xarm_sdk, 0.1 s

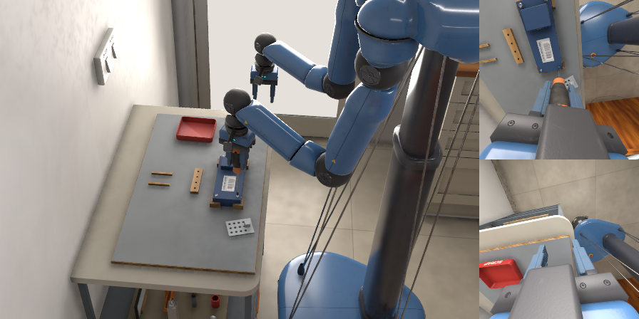R 310 -453 101, 0 0 -100, -100 9 0, 50. L 398 -3 196, 0 0 -100, -90 44 0, 33. Base. Camera 376 1392 1468, 1 -74 -67, -100 -1 0
right.set_servo_cartesian([310.1, -452.8, 101.3, 180.0, 0.2, -95.2])
right.set_gripper_position(454)
left.set_servo_cartesian([397.6, -3.2, 195.9, 179.9, -0.1, -116.3])
left.set_gripper_position(295)
base.move(0.0, 0.0, 0.0)

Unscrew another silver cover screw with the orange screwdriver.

right.set_servo_cartesian([310.0, -452.8, 101.2, 180.0, 0.2, -95.2])
left.set_servo_cartesian([398.1, -3.3, 193.5, 179.9, 0.0, -137.5])
left.set_gripper_position(0)
base.move(0.1, -0.1, 0.0)
